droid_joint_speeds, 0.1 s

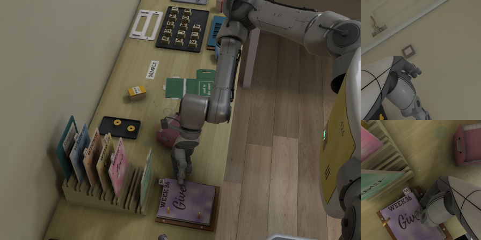R joints 57 55 -94 124 52 -45 159, 475 -64 33, -19 83 -53, 33 -45 -83, 0, tips 18 46 132, 18 60 133, 5 56 131, -11 43 72. L joints 2 94 -47 139 -59 -66 -138, 486 332 371, 79 -60 12, -61 -80 -2, 104, tips 9 10 133, 25 -112 135, 6 -113 135, -11 -113 131. Torso joints 773. Base. Camera 360 665 1176, 10 -64 -76, -98 -17 1

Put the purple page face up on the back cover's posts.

[0.00, 0.01, 0.00, -0.01, 0.01, 0.01, -0.02, 1.00, -0.020, -0.084, 0.065, -0.012, 0.047, 0.030, -0.001, 0.034, 0.027, 0.000, 0.000, 0.000, 0.00, 0.00, 0.00, 0.00, 0.00, 0.00, 0.00, 0.00, 0.000, 0.000, 0.000, 0.000, 0.000, 0.000, 0.000, 0.000, 0.000, 0.000, 0.000, 0.000, 0.000, 0.000, 0.000, 0.00]
